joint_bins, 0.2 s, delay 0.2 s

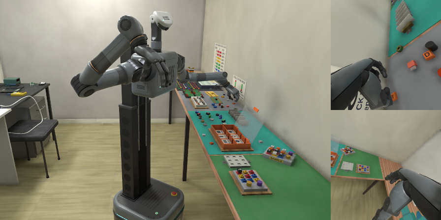R joints -30 76 76 128 98 -99 20, 352 -458 434, 0 0 -100, 100 0 0, 96, tips 17 -13 122, 29 106 123, 6 107 125, -18 107 121. L joints -22 52 39 76 85 -57 -78, 338 757 41, 21 34 -92, -93 36 -8, 14, tips 17 -25 108, 26 -68 109, 6 -44 74, -13 -40 66. Torso joints 681. Base. Camera 868 -1219 644, -49 80 -34, 85 53 2

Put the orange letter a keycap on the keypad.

128 128 128 128 128 128 128 255 128 128 128 128 128 128 128 128 128 128 128 128 133 128 127 118 129 129 121 37 128 128 128 128 128 128 128 128 128 128 128 128 128 128 128 128
